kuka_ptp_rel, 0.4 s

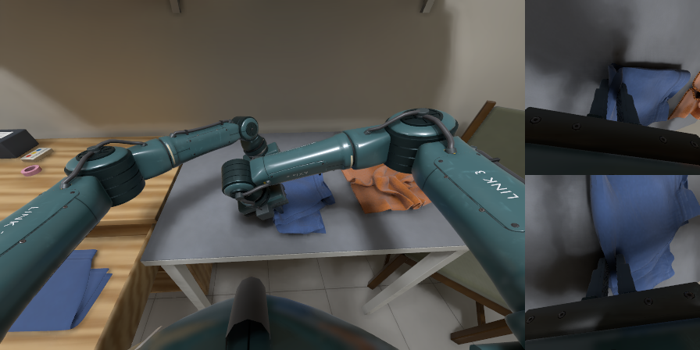R joints 92 9 -106 100 -107 100 88, 434 -60 195, 28 -42 -86, 0 -90 44, 13. L joints 82 6 -88 56 100 -66 -134, 565 -69 195, 1 -43 -90, -1 -90 43, 13. Torso joints 305. Base. Head -3 41. Camera 113 -4 613, 75 -4 -66, -5 -100 0

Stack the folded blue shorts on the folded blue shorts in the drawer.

R: PTP_REL {A1 1.94, A2 0.47, A3 0.24, A4 0.94, A5 1.75, A6 0.23, A7 -0.12}
R: GRIP(12.0)
L: PTP_REL {A1 1.08, A2 0.09, A3 0.39, A4 0.61, A5 0.31, A6 -0.90, A7 0.78}
L: GRIP(12.3)
SET_torso({t1 -10.9})
